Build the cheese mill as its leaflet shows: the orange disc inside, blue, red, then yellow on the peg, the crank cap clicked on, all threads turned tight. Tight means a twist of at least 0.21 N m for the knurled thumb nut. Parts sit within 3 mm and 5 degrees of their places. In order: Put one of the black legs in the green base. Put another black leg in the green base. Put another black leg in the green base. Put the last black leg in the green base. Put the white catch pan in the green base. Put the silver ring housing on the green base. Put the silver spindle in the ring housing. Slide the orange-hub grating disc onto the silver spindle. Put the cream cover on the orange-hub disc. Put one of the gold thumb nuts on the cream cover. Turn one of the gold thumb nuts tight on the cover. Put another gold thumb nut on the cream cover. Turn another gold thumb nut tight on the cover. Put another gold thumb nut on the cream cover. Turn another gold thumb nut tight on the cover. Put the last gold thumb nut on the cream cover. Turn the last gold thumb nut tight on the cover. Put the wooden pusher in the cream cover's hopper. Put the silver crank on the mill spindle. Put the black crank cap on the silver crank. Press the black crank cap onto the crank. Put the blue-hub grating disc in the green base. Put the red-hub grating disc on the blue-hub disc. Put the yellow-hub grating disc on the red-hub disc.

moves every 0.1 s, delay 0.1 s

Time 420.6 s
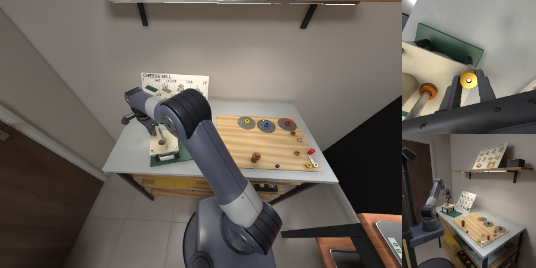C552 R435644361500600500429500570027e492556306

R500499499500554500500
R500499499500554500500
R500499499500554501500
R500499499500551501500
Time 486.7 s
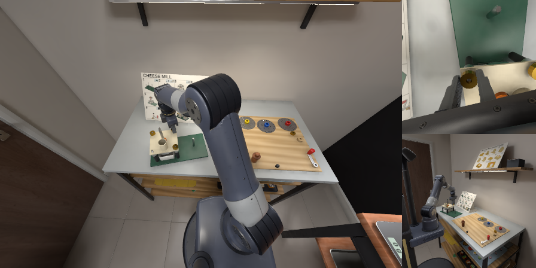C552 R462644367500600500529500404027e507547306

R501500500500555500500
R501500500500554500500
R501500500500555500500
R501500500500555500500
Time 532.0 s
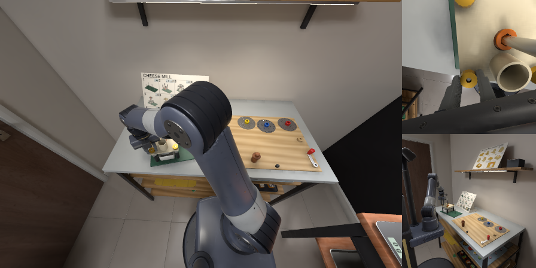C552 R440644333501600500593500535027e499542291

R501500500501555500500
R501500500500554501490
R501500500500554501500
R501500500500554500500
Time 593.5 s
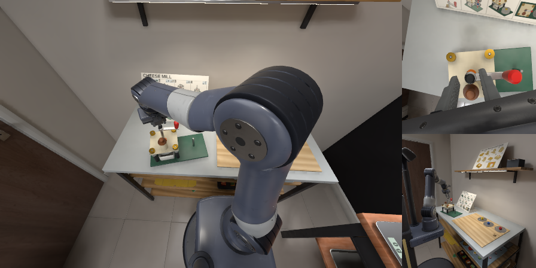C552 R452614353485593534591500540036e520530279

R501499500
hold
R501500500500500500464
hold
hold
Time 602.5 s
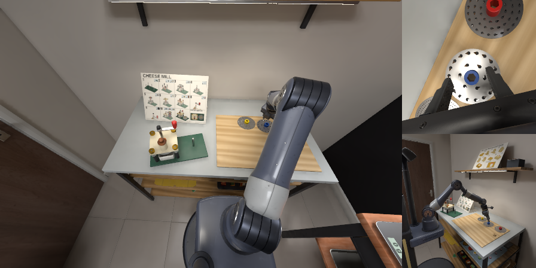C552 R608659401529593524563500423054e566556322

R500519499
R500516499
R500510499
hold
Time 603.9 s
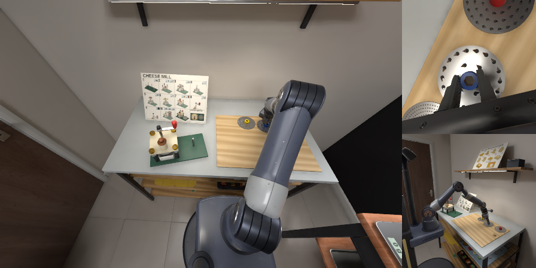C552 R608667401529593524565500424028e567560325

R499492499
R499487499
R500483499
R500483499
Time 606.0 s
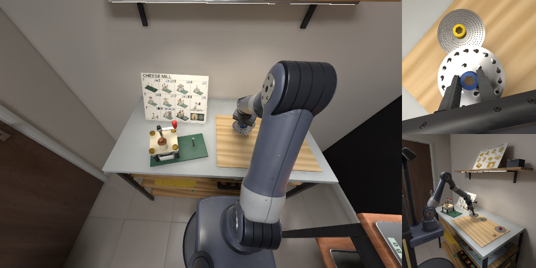C552 R559651384521592532585500447028e544539305

R442491480500487500500
R441491480500487500500
R440491480500487501500
R442491481499488501500
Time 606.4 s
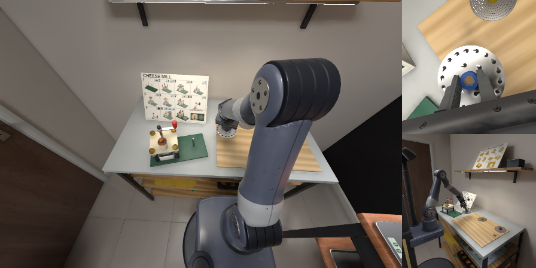C552 R533648375514592536594499465028e536534296

R441491480499488500500
R440492480500489500500
R443492481500490501500
R447493483500491501500
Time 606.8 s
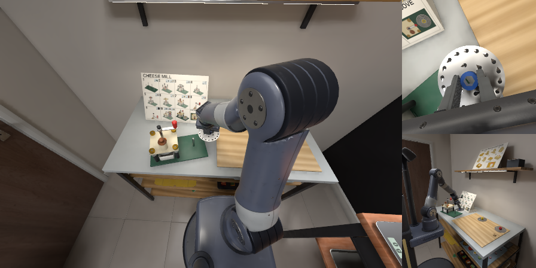C552 R508644366508592538598499481028e529532288

R452496485500493501500
R467503489499496501500
R481508494
R493506498
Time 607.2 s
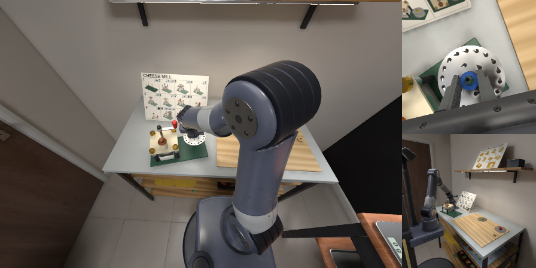C552 R490644360504593538599500490028e523532286

hold
hold
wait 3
R502500500
hold
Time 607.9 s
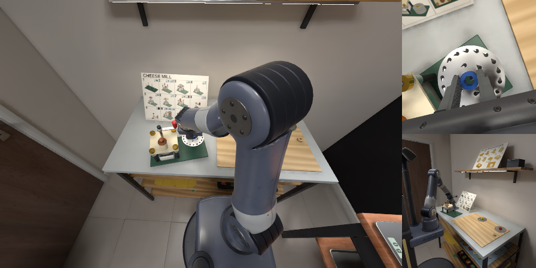C552 R489645360504593537599500490028e522532287

hold
hold
R501504500
R500509500
R500512500
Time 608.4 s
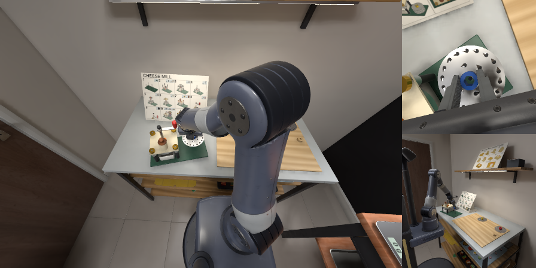C552 R489647360504593537599500490028e521533288

R501513499
R501519499
R501525500
R501528500
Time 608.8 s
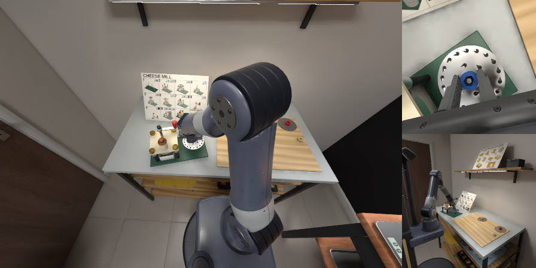C552 R489656360504593537599500490028e517536294

R501527499
R501521499
R501514499
R501506499
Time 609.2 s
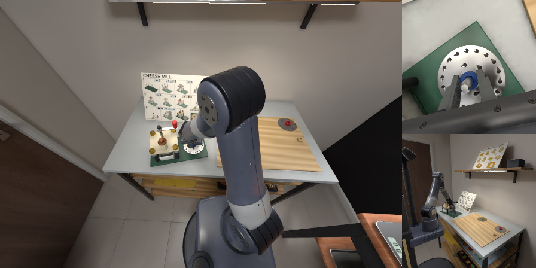C552 R489665360504593537599500490028e514540299

R501501499
hold
hold
R501500500500500500518
hold
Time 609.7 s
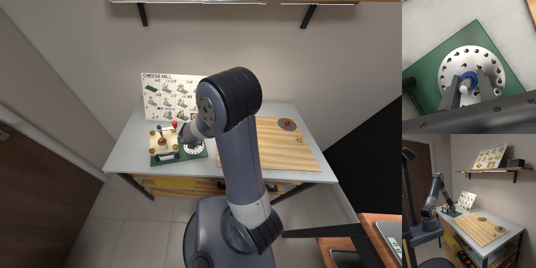C552 R489666360504593538599500490029e513540300

hold
hold
R501494499
R501486499
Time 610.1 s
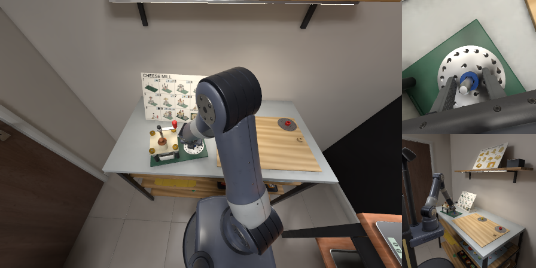C552 R489665360504593537599500490046e513540300

R501475499
R500464500
R504461500
R509464502
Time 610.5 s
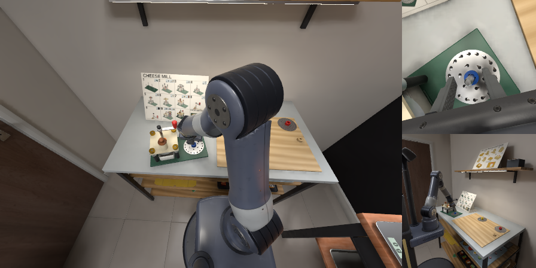C552 R489654360504593538599500490046e517536294

R521474506500502500500
R538485510501506500500
R551495513501509499500
R556501514501511499500
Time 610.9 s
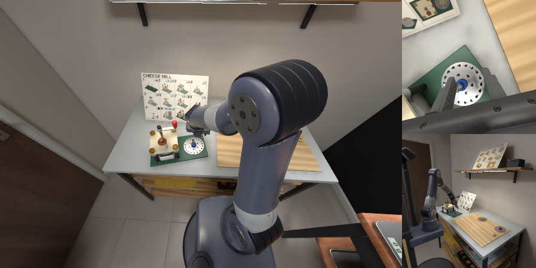C552 R501644363506592538599500484046e525532287

R559505515502512500500
R559505515502513500500
R560505516501514499504
R561505516501515498500
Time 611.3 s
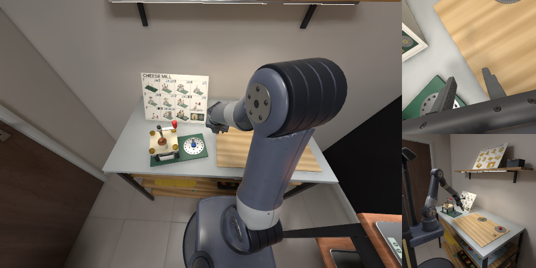C552 R527646370513592538594500466046e532532290

R559505516502516498509
R560505516502517499500
R560505516502517499505
R559505516502517498500
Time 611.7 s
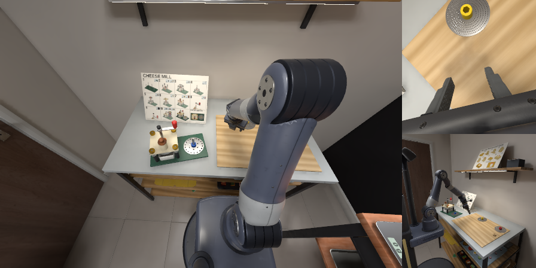C552 R556649379524591534581500442060e541535299

R560505516502517498504
R559504516502517498500
R560504516502517498500
R558505515501516498500
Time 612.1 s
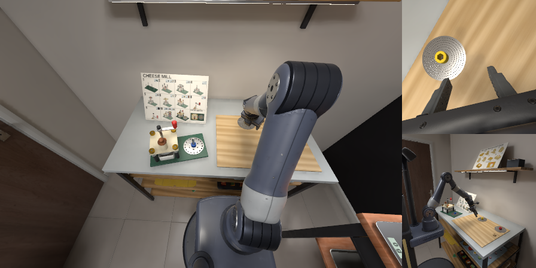C552 R578651385534589530566500425064e547539306

R558505515501516498500
R559505516501516498500
R559505516501515498500
R558505515501515498500
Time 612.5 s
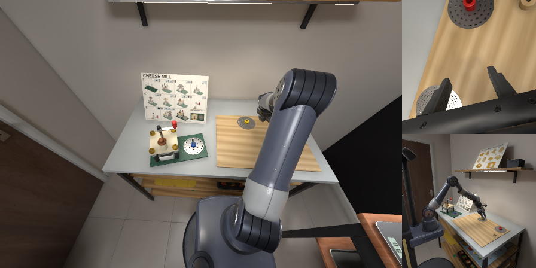C552 R604653392542588521546500411064e558547315

R558504515501514498500
R557504515501512498500
R555504515501511498500
R549504513501509499500
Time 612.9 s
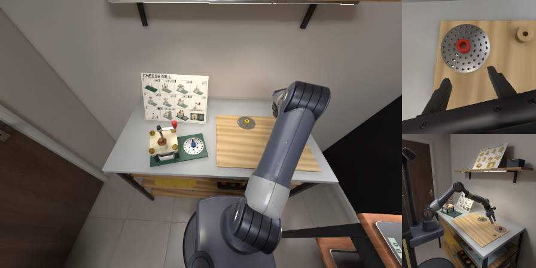C552 R629656399547587513527500404064e570560324

R540503510501507499500
R528501507500505499500
R515500504
R505499501501501499500
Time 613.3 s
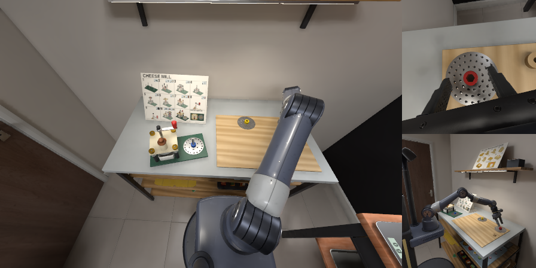C552 R645657404549587508518500402064e578574329

hold
hold
hold
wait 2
R499499499
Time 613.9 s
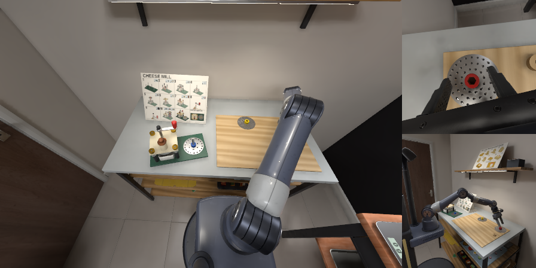C552 R645657404549587509517500402064e579575330

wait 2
R499499498
hold
R499500499500500500482
R499506500
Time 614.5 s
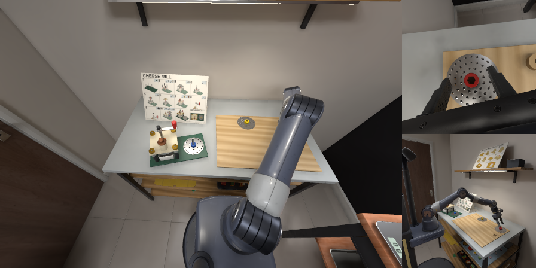C552 R645657404549587509517500402059e579574330

R499513500500501500500
R499517499
R500518499
R500514499
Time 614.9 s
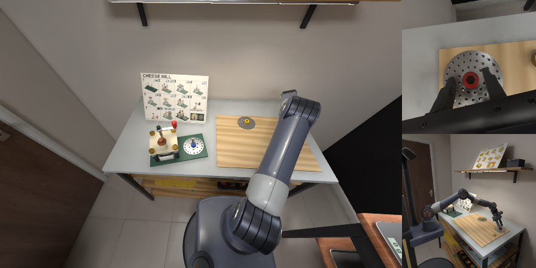C552 R645663404549587508517500401046e579577331

R500509499
R499503499
hold
hold
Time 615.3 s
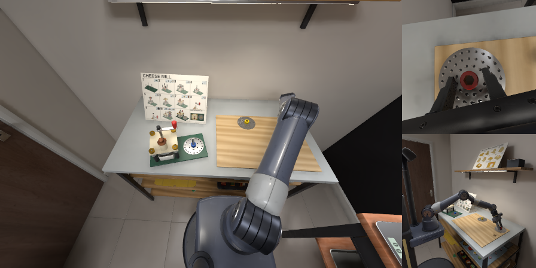C552 R645667404549587508517500401046e580579332

R500499499
R500499499500500500460
R500499499500500500460
R499499499500500500460
R499499499500500500467
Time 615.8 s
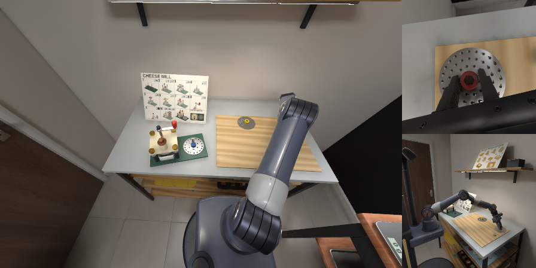C552 R645667404549587508517500401029e580579332

hold
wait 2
R500495499
R500490499
R500484499
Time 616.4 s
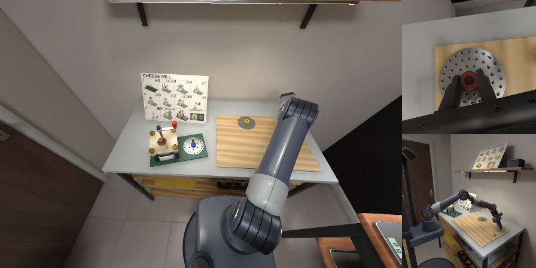C552 R645666404549587508517500401028e580579332

R500481499
R500484499
R500488499
R500494499
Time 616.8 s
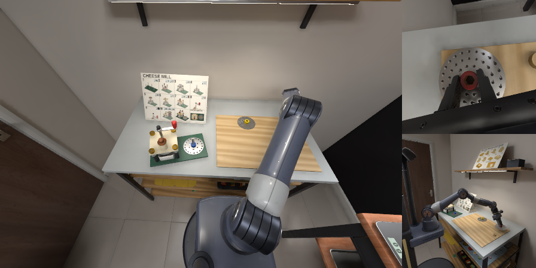C552 R645659404549587508517500401028e579576330

hold
hold
R490497496500499500500
R479496493500497500500
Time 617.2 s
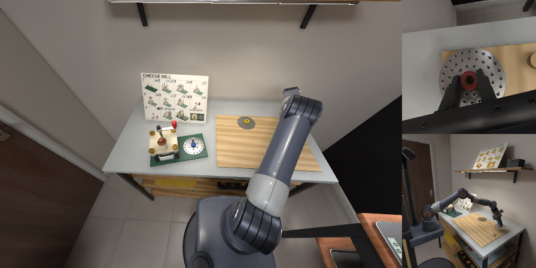C552 R645658404549587508517500401028e579575330

R465494490500495499500
R455494488500492500500
R448493486500490500500
R444493483500489500500
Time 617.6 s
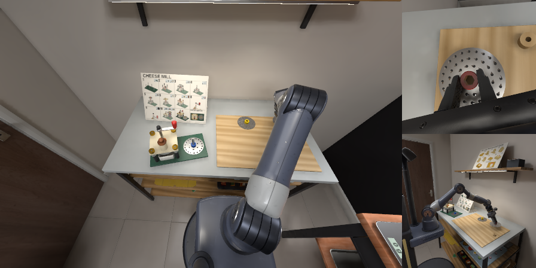C552 R625656399549586514528500404028e568560324

R442493483500487501500
R443493484499486501500
R443493484499486500500
R443494484500486500500
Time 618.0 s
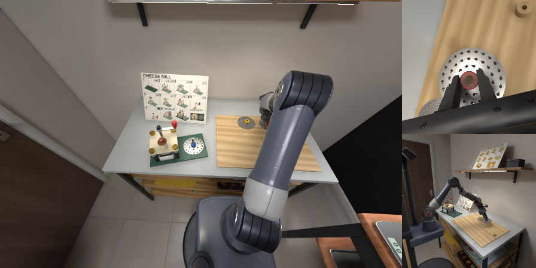C552 R600653391545586524548499412028e556547315

R443494483500485501500
R443493484500484501500
R443493484500483500500
R441493484500483500500
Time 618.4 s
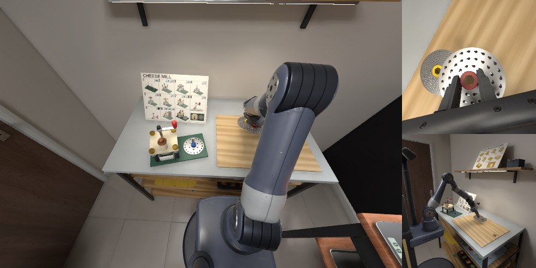C552 R575650384538586534568500426028e546539305

R442493484499484501500
R442493484499484501500
R441493484500483500500
R442493485500483500500
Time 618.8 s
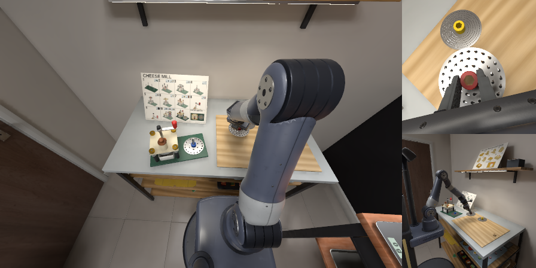C552 R552648377529586541582499442028e539535298

R441493484500484501500
R442493484500485501500
R441493484500485500500
R441494485499486500500
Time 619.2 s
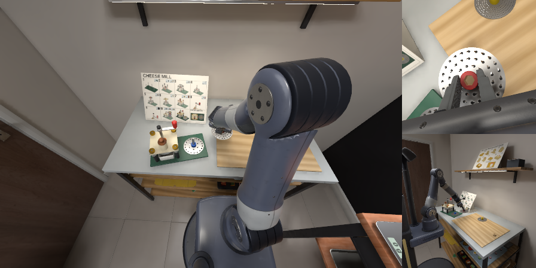C552 R526645370519586547593499464028e532531289

R440493485499487501500
R442493485500488501500
R447495486500490501500
R453498488500492501500
